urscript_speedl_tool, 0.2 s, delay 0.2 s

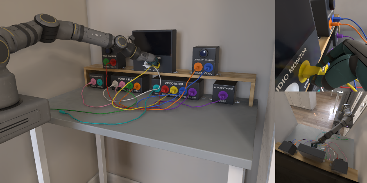R 76 192 1144, 35 61 71, 87 7 -49, 8, tips 12 25 105, 13 53 106, 5 37 53. Base. Camera 363, -1 28 96, 100 3 0

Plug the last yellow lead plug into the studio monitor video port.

speedl(in_tool([0.000, 0.000, 0.000, 0.00, 0.00, 0.00]), a=5)
rq_move(206)
set_thumb([0.004, -0.021, -0.004])
set_index([0.001, 0.022, -0.005])
set_middle([0.000, 0.000, 0.005])
set_base([0.000, 0.000, 0.00])
